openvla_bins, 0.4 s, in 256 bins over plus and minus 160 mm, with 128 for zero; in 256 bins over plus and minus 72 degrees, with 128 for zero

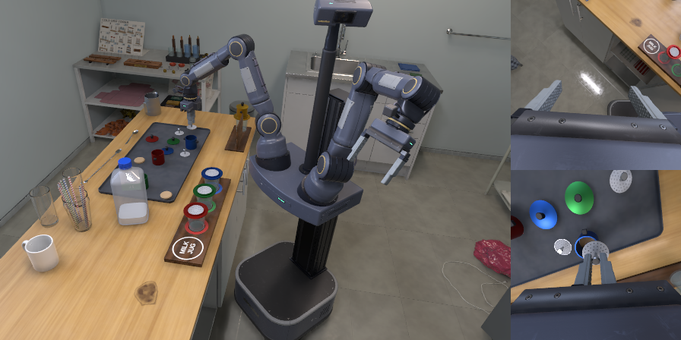R -317 -241 1810, -6 82 57, 42 -50 76, 12. L 296 -5 956, -52 83 21, -54 -50 68, 110. Base. Camera 992, 6 -82 -57

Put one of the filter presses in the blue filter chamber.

127 140 120 128 126 127 23 128 128 128 128 128 128 255 128 128 128
